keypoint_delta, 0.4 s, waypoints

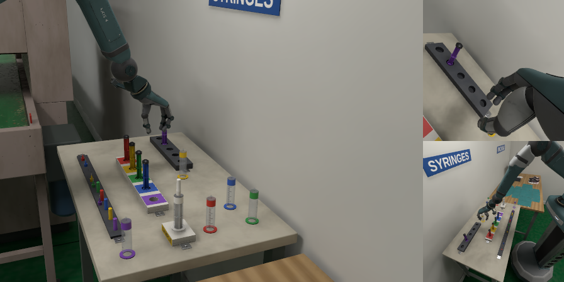R -165 451 1332, -1 100 1, 80 0 60, 35, tips 15 22 124, 24 72 125, 6 72 125. Base. Camera 597, 1 34 94, 100 -3 0

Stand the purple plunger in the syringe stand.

R503504661508500486499499508t500500500i500500500m500500500 B500500500
